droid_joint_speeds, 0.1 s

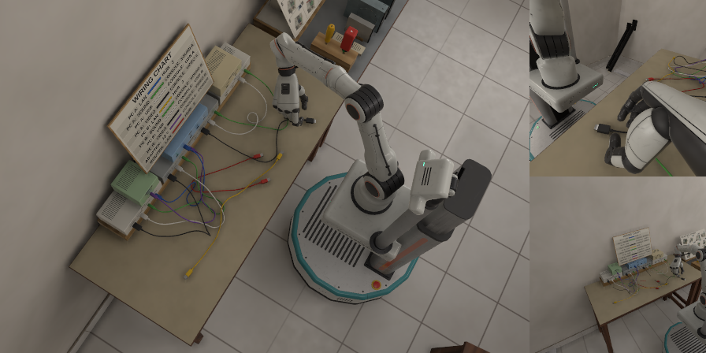R joints 19 29 88 -31 132 -167, 451 -103 32, -43 -12 -90, -29 96 1, 16, tips 24 40 155, 24 93 157, 9 61 105, -14 57 93, -31 55 85. Torso joints 375. Base. Camera 186 834 1973, 13 -31 -94, -85 -52 6

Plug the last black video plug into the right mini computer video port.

[-0.01, -0.15, 0.44, 0.08, -0.37, -0.02, 0.88, 0.000, 0.000, 0.000, 0.000, 0.000, 0.000, 0.000, 0.000, 0.000, 0.000, 0.000, 0.000, 0.000, 0.000, 0.000, 0.000, 0.000, 0.000, 0.00]
